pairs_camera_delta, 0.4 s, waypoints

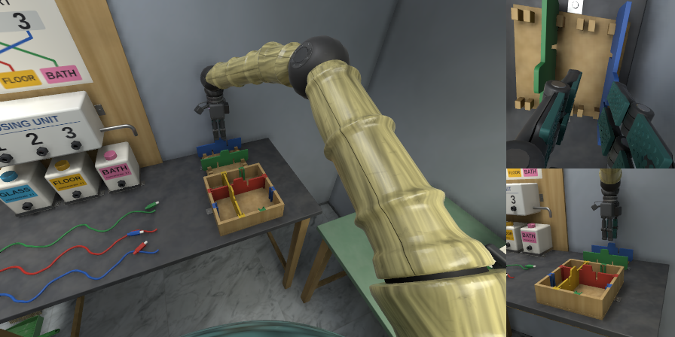R -144 -151 976, 0 75 66, -21 -65 73, 31. Camera 1459, 0 -74 -67

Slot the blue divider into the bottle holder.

position x=-8 y=-11 z=+27 rotation rx=+0.7 ry=-6.2 rz=-5.5
